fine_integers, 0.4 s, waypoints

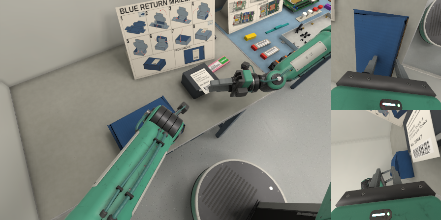R 499 -104 155, 72 69 -9, -2 -10 -99, 30. L 548 160 107, 27 -8 -96, -92 27 -28, 51. Base. Camera 392 295 690, 29 -35 -89, -75 -66 2
49896,-10424,15504,-15832,6144,-6557,2982,54849,16033,10708,-17753,23603,-3364,5077,0,0,0

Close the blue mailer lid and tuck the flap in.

46927,-13281,14619,-14373,10021,-7813,2982,54988,16129,9448,-19136,25436,794,4968,-11,14,2
